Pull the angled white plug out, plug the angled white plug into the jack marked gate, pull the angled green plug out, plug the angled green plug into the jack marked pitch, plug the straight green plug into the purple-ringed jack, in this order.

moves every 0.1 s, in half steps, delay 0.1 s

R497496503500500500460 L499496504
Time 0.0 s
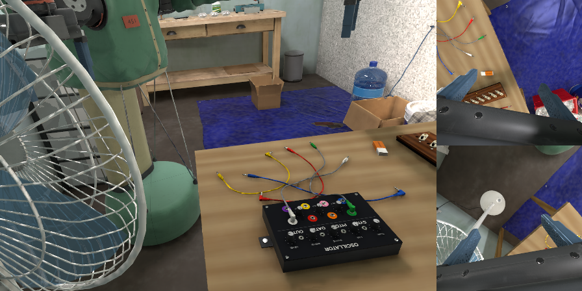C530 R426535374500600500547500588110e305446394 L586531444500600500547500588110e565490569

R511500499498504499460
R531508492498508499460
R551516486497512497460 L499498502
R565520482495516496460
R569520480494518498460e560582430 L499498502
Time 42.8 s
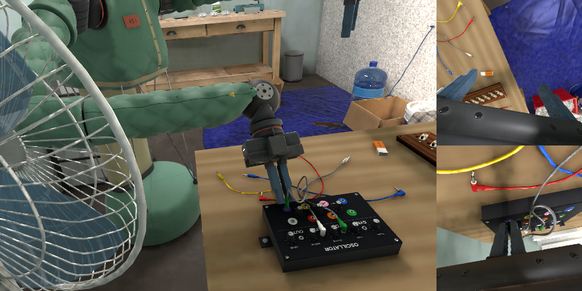C530 R528591351516571431598499521007e395544366 L585531445500600500547500588110e565490569

hold
R499512502e511502502
R499504502
R499498502
R497492503
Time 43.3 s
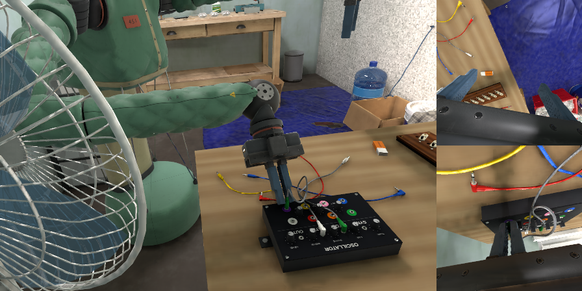C530 R528592351515572432598499521007e395543365 L586531444500600500547500588110e565490569

hold
hold
R497492503500500500510
hold
hold
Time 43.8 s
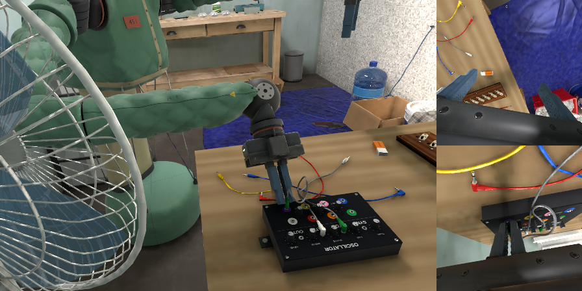C530 R528591351515573433598499522007e395543365 L586531444500600500547500588110e565490569

hold
R499494504
R497484513
R495470525
R493456536
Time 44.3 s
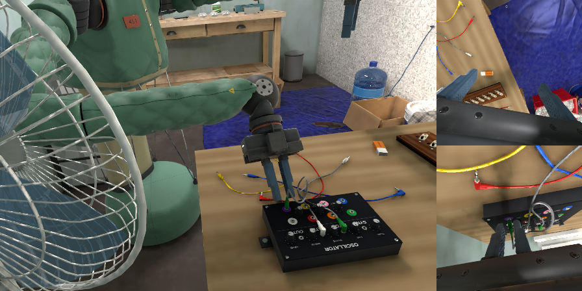C530 R527589352515573433598499522017e395542365 L586531444500600500547500588110e565490569

R490442542
R491426535e515480497
R494410526e515472495
R494404519e521474497
R497412516e523478498
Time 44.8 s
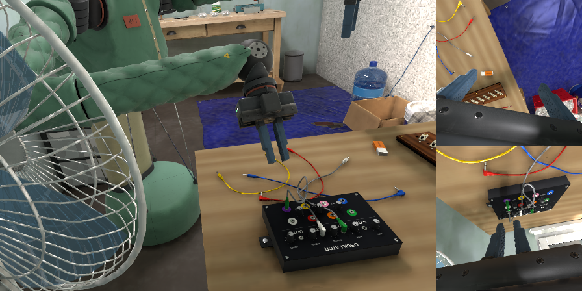C530 R525571361516573433598499522017e395537364 L586531445500600500547500588110e565490569

R498430511
R498450509
R498476506
hold
hold
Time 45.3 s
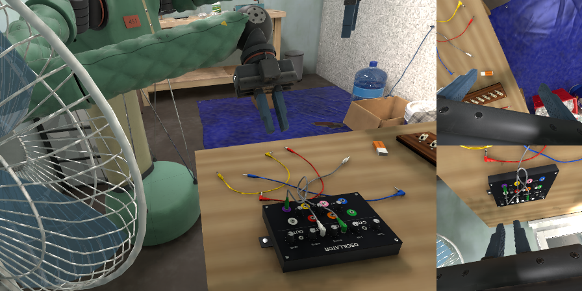C530 R525558363515573433598499522017e396532363 L586531444500600500547500588110e565490569

hold
hold
hold
hold
hold
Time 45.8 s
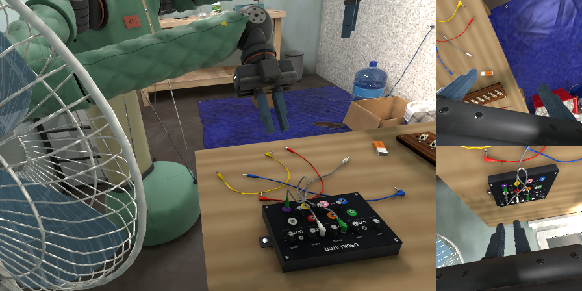C530 R525558363515573433598499522017e397532363 L586531444500600500547500588110e565490569

hold
hold
hold
hold
hold
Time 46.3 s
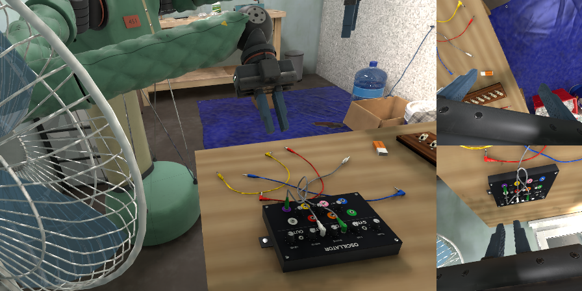C530 R525558363515573433598499522017e397532363 L586531444500600500547500588110e565490569

done
